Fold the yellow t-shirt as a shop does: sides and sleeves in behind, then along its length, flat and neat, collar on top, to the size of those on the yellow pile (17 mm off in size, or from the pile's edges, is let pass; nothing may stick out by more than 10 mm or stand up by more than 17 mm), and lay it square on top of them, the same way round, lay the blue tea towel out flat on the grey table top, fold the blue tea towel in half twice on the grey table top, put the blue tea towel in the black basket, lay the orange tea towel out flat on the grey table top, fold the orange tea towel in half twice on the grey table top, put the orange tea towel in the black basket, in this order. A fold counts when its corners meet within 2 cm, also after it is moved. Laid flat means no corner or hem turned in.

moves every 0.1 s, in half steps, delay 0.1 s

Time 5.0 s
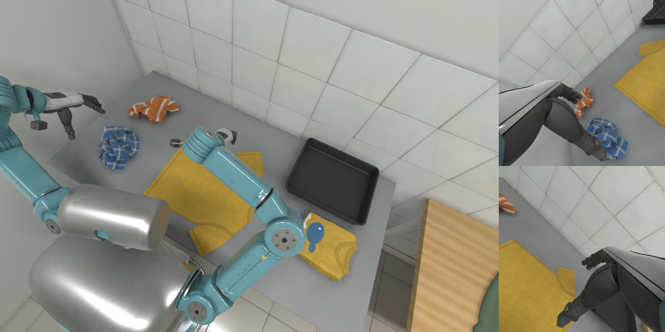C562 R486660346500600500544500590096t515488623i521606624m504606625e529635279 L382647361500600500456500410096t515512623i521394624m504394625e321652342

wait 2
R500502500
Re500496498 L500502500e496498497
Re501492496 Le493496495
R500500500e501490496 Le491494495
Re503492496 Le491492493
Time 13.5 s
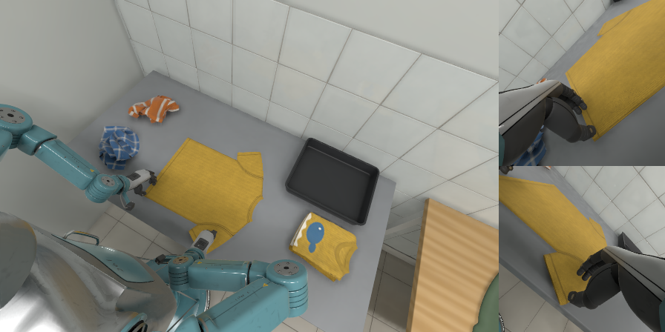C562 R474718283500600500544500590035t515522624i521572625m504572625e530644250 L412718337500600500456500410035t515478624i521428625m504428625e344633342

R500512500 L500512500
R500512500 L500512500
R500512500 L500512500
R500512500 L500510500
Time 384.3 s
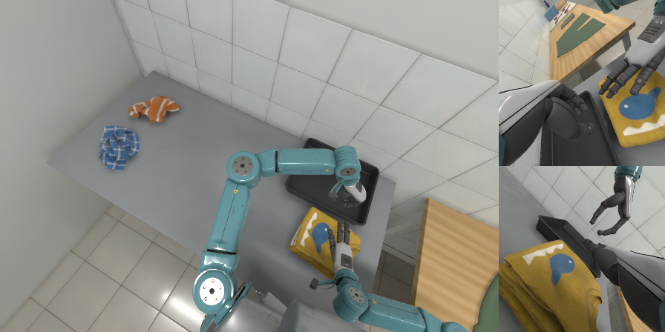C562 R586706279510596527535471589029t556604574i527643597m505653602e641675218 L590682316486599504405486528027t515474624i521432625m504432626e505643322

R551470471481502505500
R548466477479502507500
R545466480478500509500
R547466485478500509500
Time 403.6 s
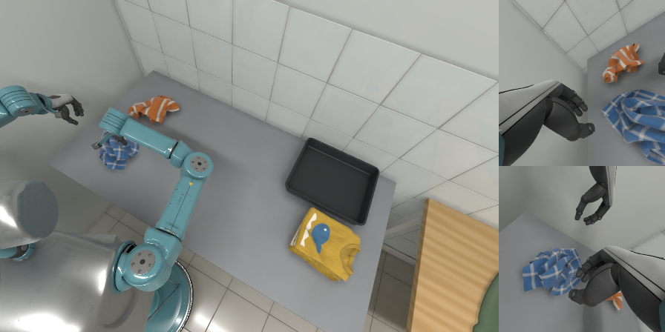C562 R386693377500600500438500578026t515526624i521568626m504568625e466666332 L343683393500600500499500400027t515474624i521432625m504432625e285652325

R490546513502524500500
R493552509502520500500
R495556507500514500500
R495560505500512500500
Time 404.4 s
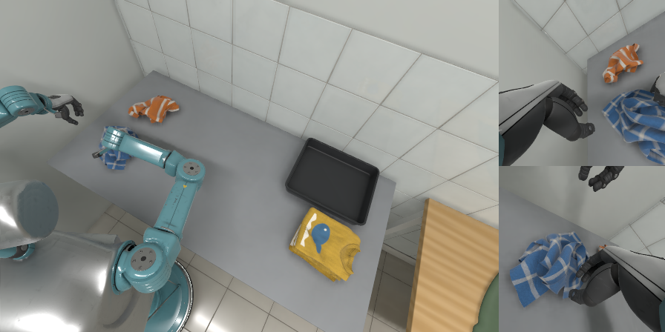C562 R382715380500600500459500591026t515526624i521568626m504568625e460676331 L343683393500600500499500400027t515474624i521432625m504432625e285652325

hold
hold
hold
hold
R502512502502512500500
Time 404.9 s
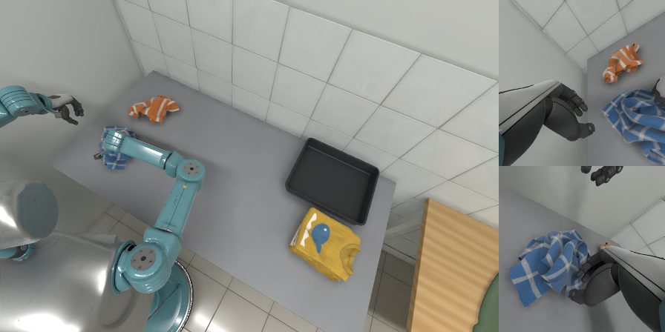C562 R382717381500600500459500591026t515526624i521568626m504568625e460677331 L343683393500600500499500400027t515474624i521432625m504432625e285652325

R503524505502524500500
R503530507500528500500
R505528507500528500500
R502518502500518500500
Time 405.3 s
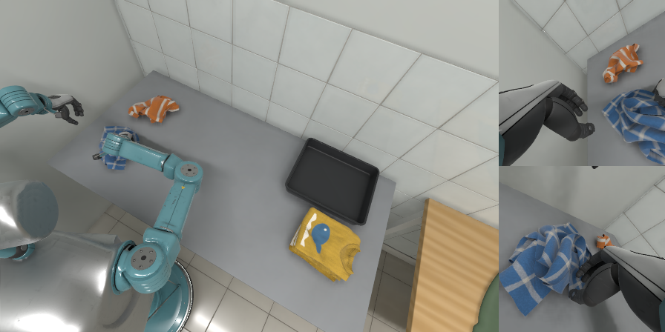C562 R383721382500600500475500597026t515526624i521568626m504568625e458679331 L343683393500600500499500400027t515474624i521432625m504432625e285652325

hold
R500500500
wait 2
R500502500
R500504500
R500506500
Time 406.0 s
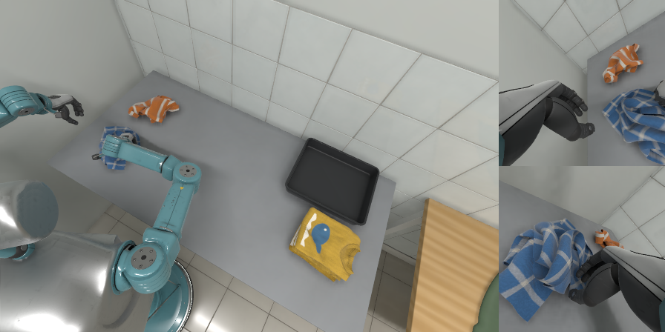C562 R383723382500600500480500598026t515526624i521568626m504568625e457681331 L343683393500600500499500400027t515474624i521432625m504432625e285652325

R500506500
R500506500
R500508500
hold
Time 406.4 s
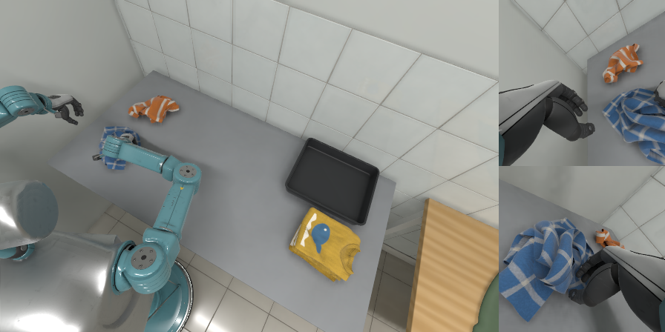C562 R383724382500600500480500598027t515526624i521567626m504567625e457681330 L343683393500600500499500400027t515474624i521432625m504432625e285652325

Rm500501500
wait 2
Rt500505500i500495500m500495500
R500506502
Ri500494500
R499506504t500504500i500494500m500495500
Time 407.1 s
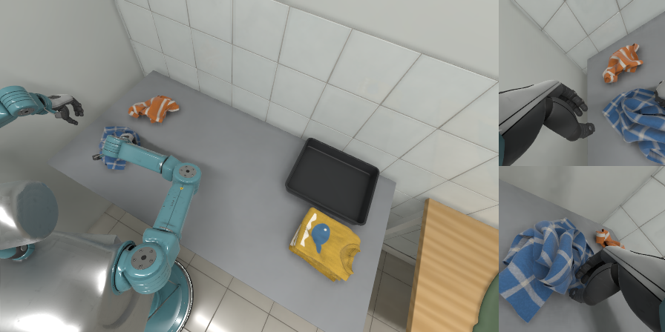C562 R383724382500600500480500598021t515528624i521564626m504564625e457681330 L343683393500600500499500400027t515474624i521432625m504432625e285652325

Rt500504500i500494500m500495500
R500506502t500504500i500494500
R502506502t500504500i500494500m500495500
R502506502t500504500i500494500m500495500
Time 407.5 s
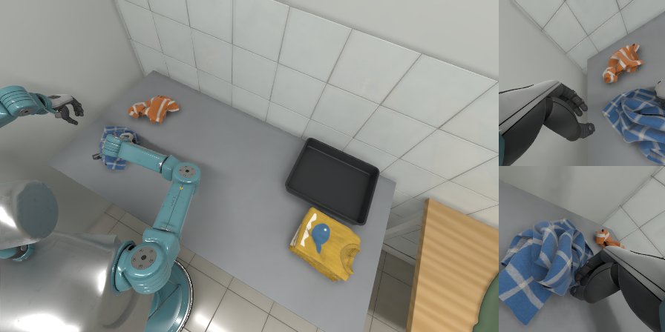C562 R383724383500600500480500598010t515533624i521557626m504559625e456681331 L343683393500600500499500400027t515474624i521432625m504432625e285652325

R500506502t500504500i500493499m500495500
R500506502t500505500i500493499m500495500
Rt500505500i500494499m500495500
Rt500505500m500495500
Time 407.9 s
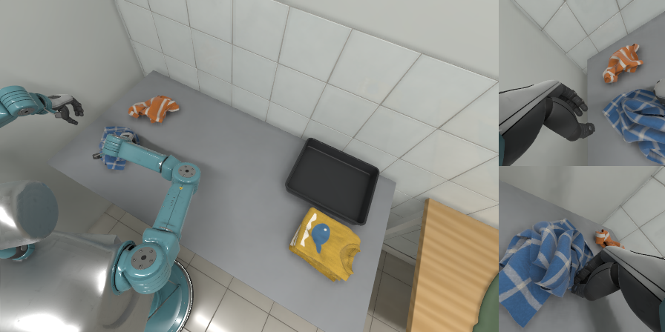C562 R383724383500600500480500598000t515537625i521550625m504553625e456681331 L343683393500600500499500400027t515474624i521432625m504432625e285652325

Rt500506500m500495500
Rt500503499m500499499
Rt502518494i499491496m501494497
Rt504532485i497482491m501489494
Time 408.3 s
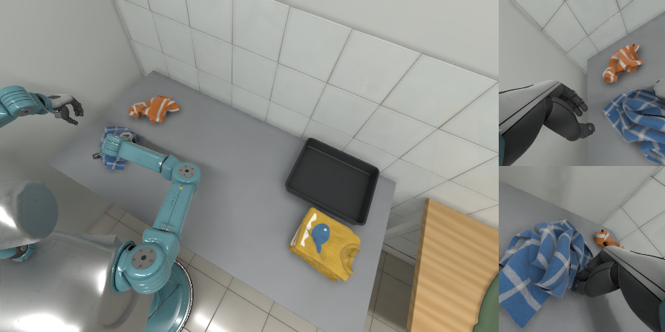C562 R383724383500600500480500598000t515538625i521546624m504550626e456681331 L343683393500600500499500400027t515474624i521432625m504432625e285652325

Rt506540478i496476486m501486492
Ri496478487
Rt507539478
R500500500
R500500500
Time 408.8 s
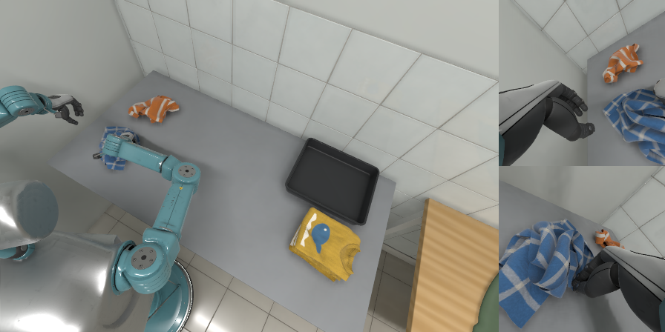C562 R383724383500600500480500598000t513541624i521544623m504549625e456681331 L343683393500600500499500400027t515474624i521432625m504432625e285652325

R502500498t507538479
R506492499
R510482499
R514472500
R516466498
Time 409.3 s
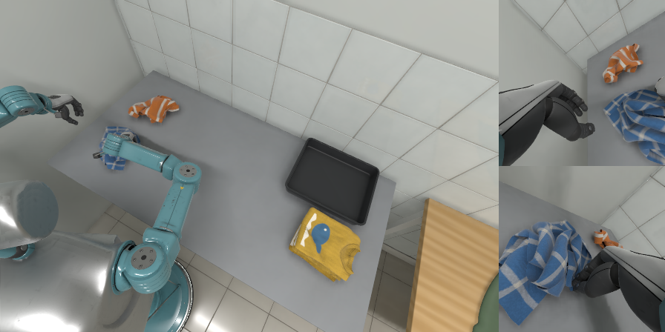C562 R384722383500600500480500598000t513541624i521544623m504549625e457680331 L343683393500600500499500400027t515474624i521432625m504432625e285652325

R518466501
R520472499
R524476500
R526476500
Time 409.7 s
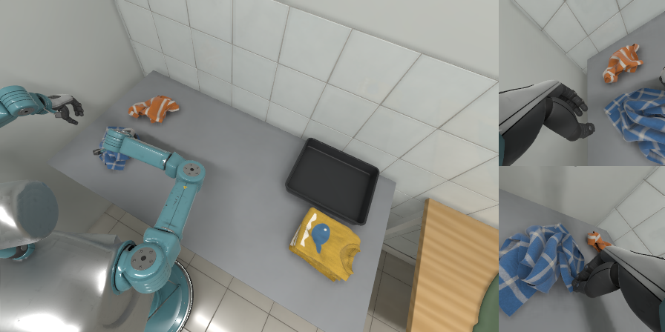C562 R388715383500600500480500598000t513541624i521544623m504549625e461678331 L343683393500600500499500400027t515474624i521432625m504432625e285652325

R528478500
R531480498
R535480499
R535480499
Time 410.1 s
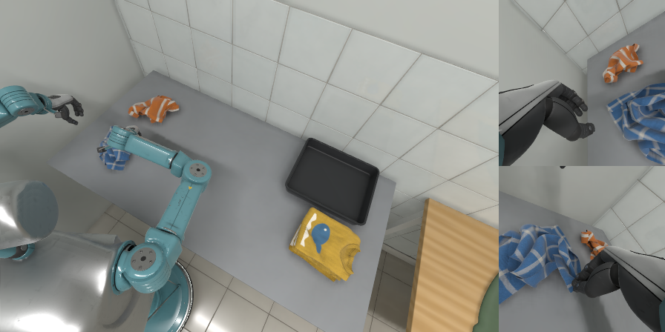C562 R394711383500600500480500598000t513541624i521544623m504549625e466676330 L343683393500600500499500400027t515474624i521432625m504432625e285652325

R538484500e533486493
R540486500
R538488500
R535492499
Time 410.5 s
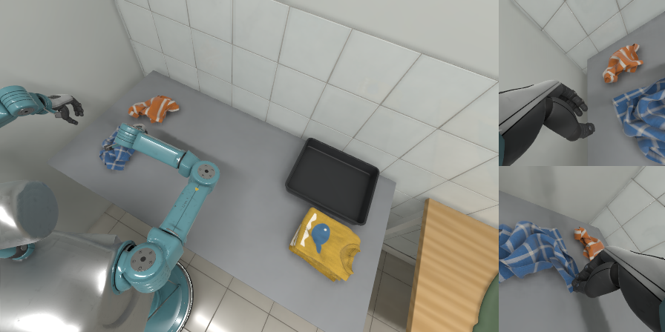C562 R402707383500600500480500598000t513541624i521544623m504549625e473673329 L343683393500600500499500400027t515474624i521432625m504432625e285652325

R528496500
R518498501
R508498499
hold
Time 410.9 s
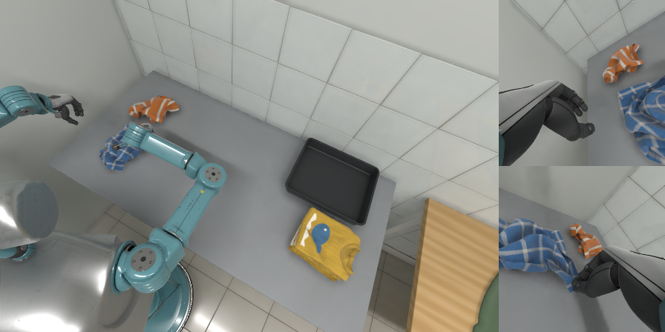C562 R408706383500600500480500598000t513541624i521544623m504549625e478673327 L343683393500600500499500400027t515474624i521432625m504432625e285652325

hold
hold
hold
hold
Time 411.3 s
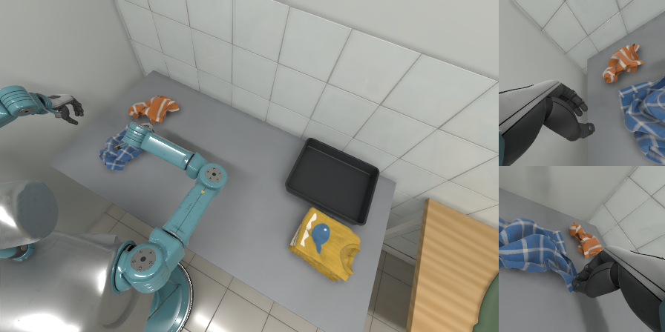C562 R409705382500600500480500598000t513541624i521544623m504549625e478673327 L343683393500600500499500400027t515474624i521432625m504432625e285652325

hold
hold
hold
hold
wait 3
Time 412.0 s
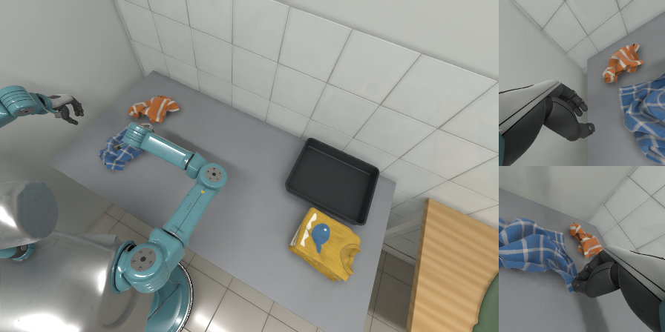C562 R409705383500600500480500598000t513541624i521544623m504549625e478673327 L343683393500600500499500400027t515474624i521432625m504432625e285652325

hold
hold
R508498501500498500500
R516496500
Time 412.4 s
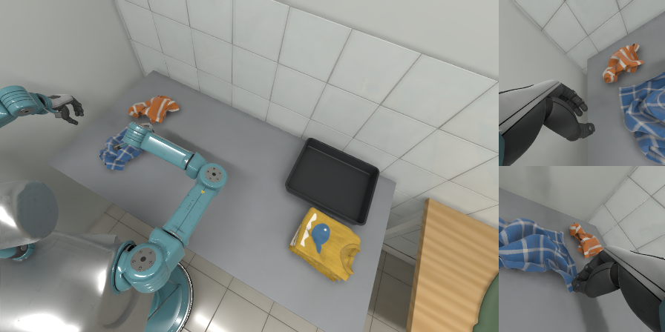C562 R409705383500600500480500598000t513541624i521544623m504549625e478673327 L343683393500600500499500400027t515474624i521432625m504432625e285652325

R531492498500498500500
R541490498
R549486499500496500500
R551486499
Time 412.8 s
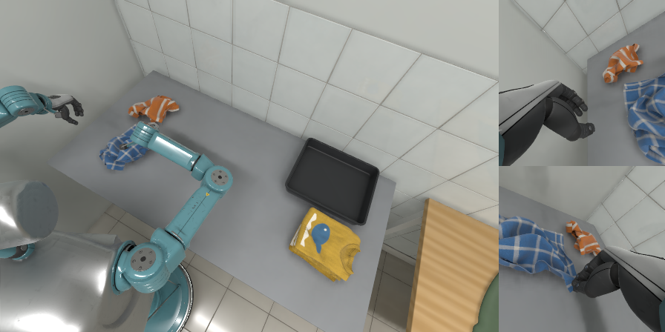C562 R414704382500600500479500598000t513541624i521544623m504549625e483672324 L343683393500600500499500400027t515474624i521432625m504432625e285652325

R551486499500496500500
R549486497498496500500
R551486497498496500500
R551486499500496500500e536484477
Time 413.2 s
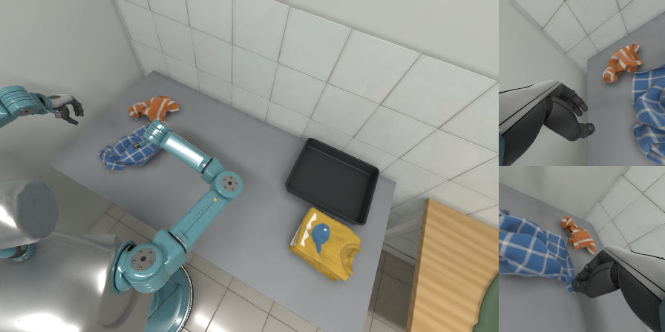C562 R426701382500600500475500597000t513541624i521544623m504549625e491671320 L343683393500600500499500400027t515474624i521432625m504432625e285652325

R549488499
R547488499500498498500
R535490499
R520494499500498500500
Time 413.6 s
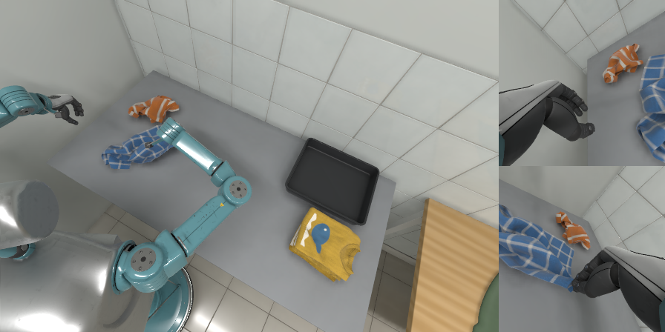C562 R437698382501600500473500596000t513541624i521544623m504549625e498668315 L343683393500600500499500400027t515474624i521432625m504432625e285652325

R510496501
hold
R500500500
hold
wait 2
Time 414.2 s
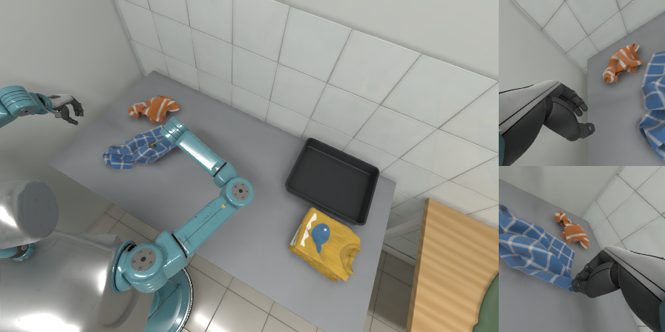C562 R439697382500600500473500596000t513541624i521544623m504549625e500668313 L343683393500600500499500400027t515474624i521432625m504432625e285652325

L505500495500498500500
L514500490500494500500
L528502478500486500500
L539504467500480500500
L549510459500474500500
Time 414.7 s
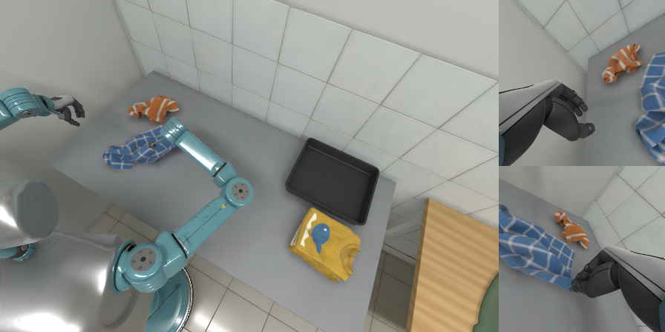C562 R439697382500600500473500596000t513541624i521544623m504549625e500668313 L346684391500600500504500400027t515474624i521432625m504432625e287652326

L553514455500470500500
L555518456498470500500
L553520457498470500500e555498524
L550524461500468500500e554482520
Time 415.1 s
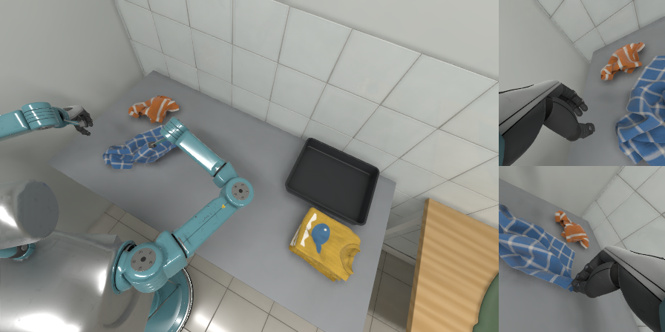C562 R439697382500600500473500596000t513541624i521544623m504549625e500668313 L357686382500600500525500403027t515474624i521432625m504432625e295652331

L548526465500468500500e556470516
L545528468500470500500e558468515
L545532472498470500500e561472513
L542540474498468500500e563478511
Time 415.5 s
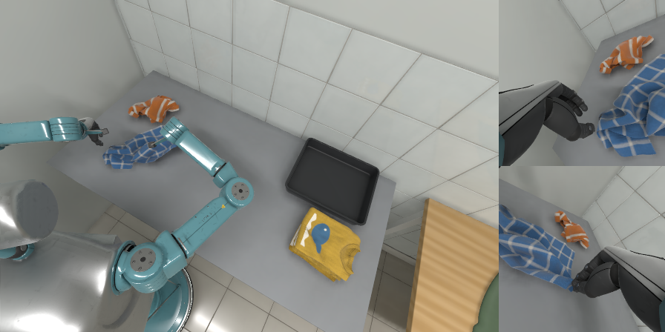C562 R439697382500600500473500596000t513541624i521544623m504549625e499668313 L367692374500600500546500411027t515474624i521432625m504432625e307647335

L540546476500468500500e566480508
L536552477500470500500e564490505
L533558479500470500500e560504505
L529558484500472500500e554512504
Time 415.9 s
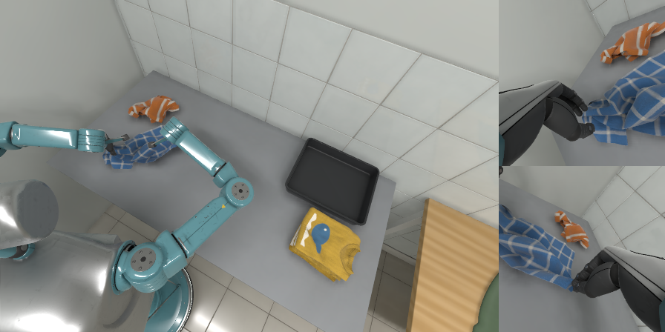C562 R439697382500600500473500596000t513541624i521544623m504549625e499668313 L375701369500600500565500424027t515474624i521432625m504432625e321643337

L524552487500476500500e546518503
L517536492500484500500
L509522495500492500500
L504510499
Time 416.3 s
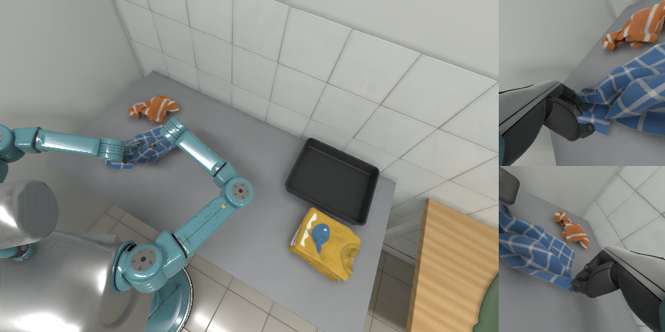C562 R439697382500600500473500596000t513541624i521544623m504549625e500668313 L381712366500600500578500437027t515474624i521432625m504432625e331647337

hold
L500500500
hold
L498500500500498500500
L498500498500494500500
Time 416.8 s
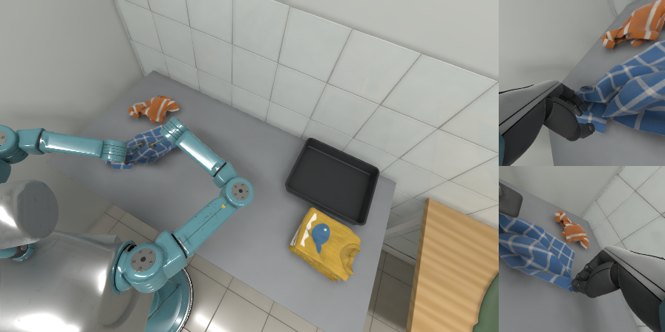C562 R439697382500600500473500596000t513541624i521544623m504549625e500668313 L381714366500600500578500438027t515474624i521432625m504432625e332648337

L498502498500486500500
L497508495500478500500
L495514495500472500500e516502498
L497518495500470500500e521496497
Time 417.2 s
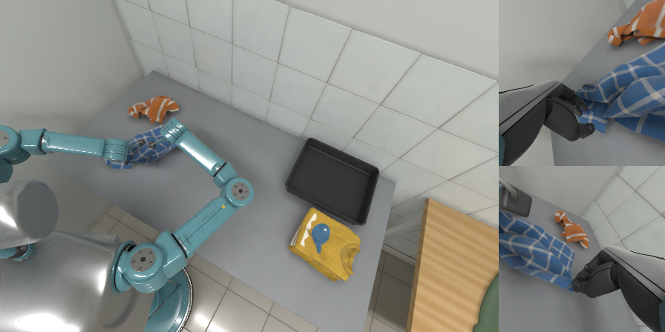C562 R439697382500600500473500596000t513541624i521544623m504549625e500668313 L380714365500600500584500446027t515474624i521432625m504432625e333649337

L498520498500470498500e520504499
L498524498500472500500
L498528500500478500500e510530499
L498526500500486500500e504534501
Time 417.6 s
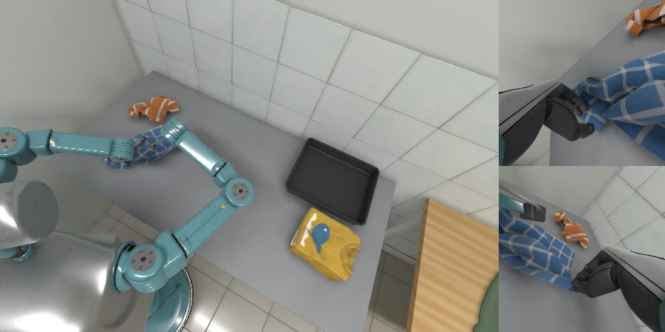C562 R439697382500600500473500596000t513541624i521544623m504549625e500668313 L380719364500600500594500465027t515474624i521432625m504432625e337651337

L500520498500492500500e502530500
L500512500
hold
hold
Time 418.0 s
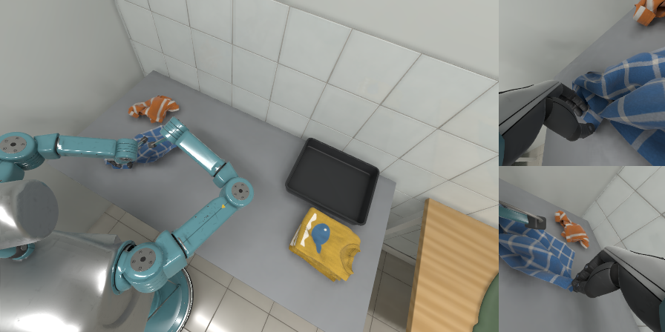C562 R439697382500600500473500596000t513541624i521544623m504549625e500668313 L380723364500600500596500472027t515474624i521432625m504432625e338656337

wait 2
L500502500
L500504500
L500506500
L500506498
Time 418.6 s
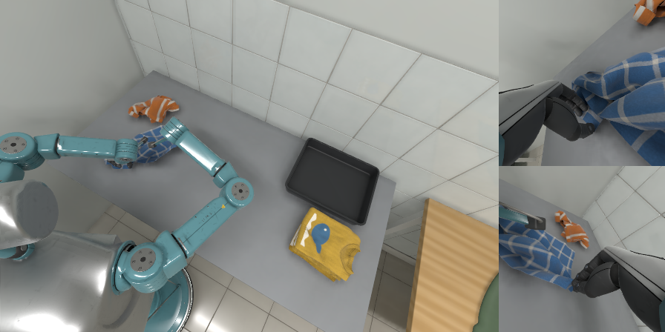C562 R439697382500600500473500596000t513541624i521544623m504549625e500668313 L380723364500600500596500472027t515474624i521432625m504432625e338657337

L500506498
L500506500
hold
hold
Lt500496500i500503500m500504500
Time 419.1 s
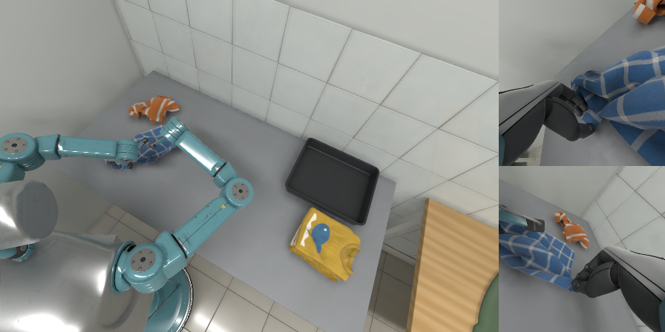C562 R439697382500600500473500596000t513541624i521544623m504549625e499668313 L380724364500600500596500472026t515474624i521432625m504433625e338657337

hold
L498504502t500496500i500503500m500504500
Lt500496500i500503500m500504500
L498504502i500503500m500504500
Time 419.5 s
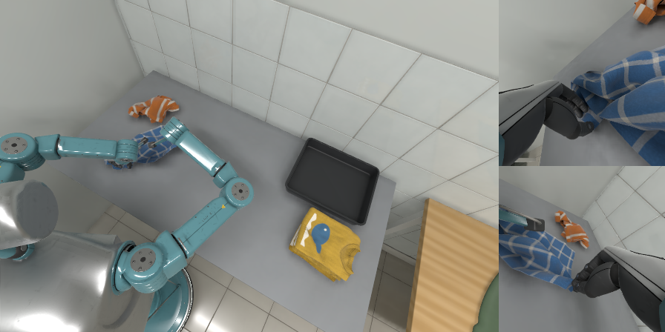C562 R439697382500600500473500596000t513541624i521544623m504549625e500668313 L379724364500600500596500472019t515470624i521435625m504437625e338657337

L498504502t500497500m500504500
Lt500497500i500503500m500504500
L496504499t500496500m500504500
Li500503500m500504500
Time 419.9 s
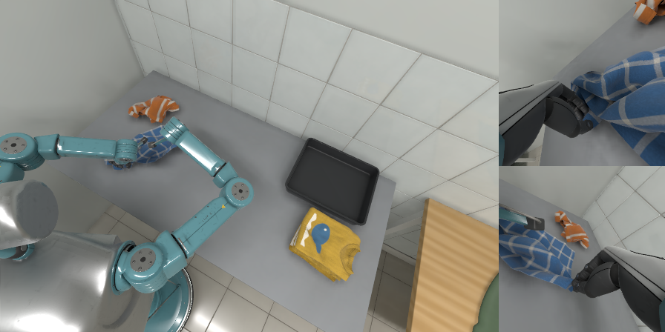C562 R439697382500600500473500596000t513541624i521544623m504549625e500668313 L379724365500600500596500472012t515467624i521439625m504442625e338657337

L498506502t500496500i500503500m500504500
Lt500496500m500504500
L500504500t500496500i500503500m500504500
Lt500496500m500504500
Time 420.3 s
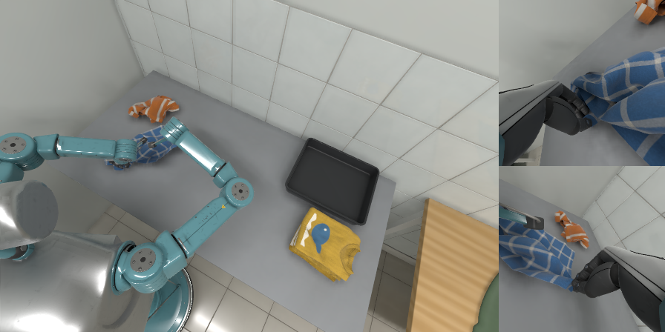C562 R439697382500600500473500596000t513541624i521544623m504549625e500668313 L379724365500600500596500472004t515463624i521442625m504446625e337657337

L500506500t500496500i500503500m500504500
Lt500495500i500503501m500504500
Lt500497500m500505500
Lt500499499i500505500m500500499
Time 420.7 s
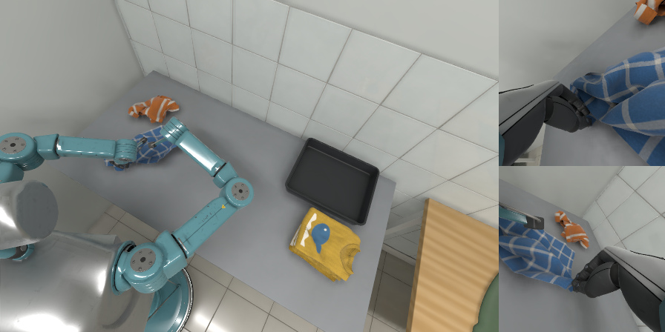C562 R439697382500600500473500596000t513541624i521544623m504549625e500668313 L379724365500600500596500472000t515462625i521444625m504449625e337657337

Li500506499m500500499
Li500507499
Lt501487497i500506498m500504499
Lt503473490i499514493m501509496
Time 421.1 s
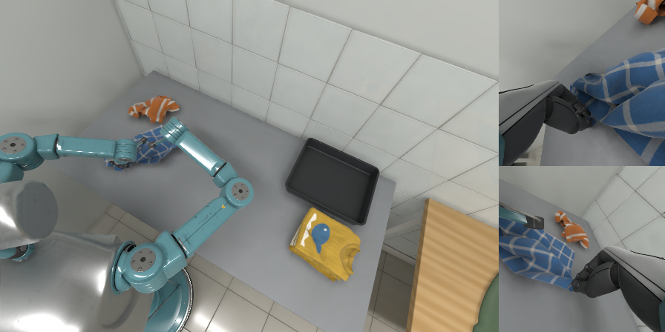C562 R439697382500600500473500596000t513541624i521544623m504549625e500668313 L378724365500600500596500472000t514464625i521449626m504449625e337657337

Lt505461480i498522487m501513493
Lt506459478i497525486m501514492
hold
hold
L498504500
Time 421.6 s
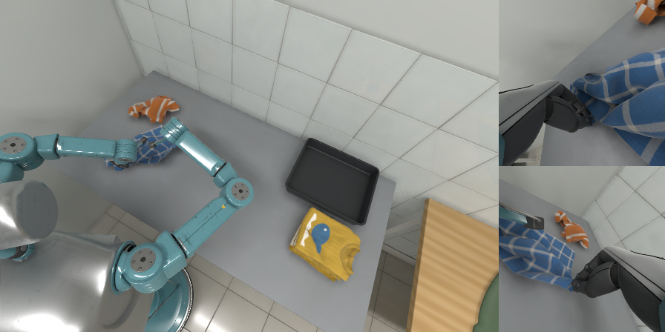C562 R439697382500600500473500596000t513541624i521544623m504549625e500668313 L379724365500600500596500472000t514462625i521447626m505449625e337657337

R502498500 L498502500500502500500
R502494500 L496494497500506500500
R502492500500498500500 L494484497500510500500
R504488499 L492470497500514500500e484468502
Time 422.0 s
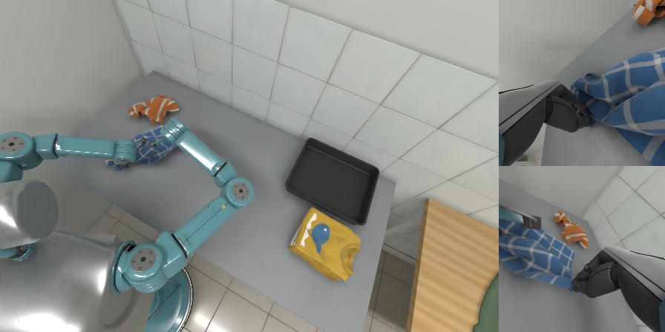C562 R439696382500600500473500596000t513541624i521544623m504549625e500668313 L378723364500600500595500469000t514461625i521447626m505449625e336656337

R506484499 L492462497500520500500e484450500
R508480497500498500500 L492456497500524500500e480448497
R510478498 L494450497500526500500
R512474498502498500500 L496448499500528502500
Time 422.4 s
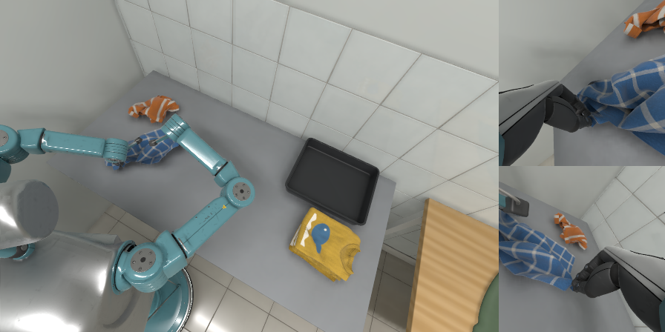C562 R440693381500600500471500596000t513541624i521544623m504549625e500666313 L377715364500600501589500455000t514461625i521447626m505449625e333648337

R512472498504498503500 L497448504502532502500
R513470496 L499446508502532502500
R513470496504498501500 L499446508502532502500
R513468496504496501500 L501448510504532503500
